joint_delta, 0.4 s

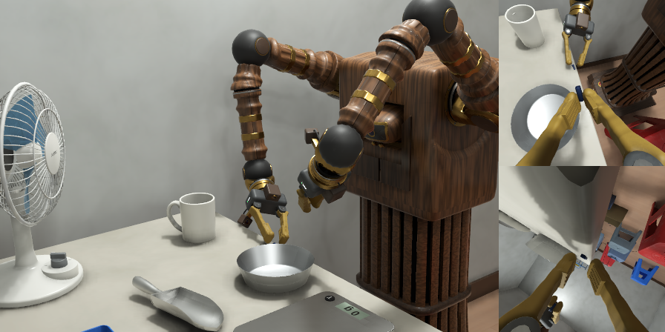R joints 116 0 13 113 -60 52 156, 452 1 19, 35 83 -44, -93 23 -30, 19. L joints 133 6 -4 87 41 -73 60, 479 157 147, -22 -68 -70, -97 10 22, 6. Torso joints 242. Camera 1210 1068 567, -52 -80 -28, -83 56 -4

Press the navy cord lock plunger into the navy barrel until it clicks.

R485500499489496500498500 L499500500499500499501494
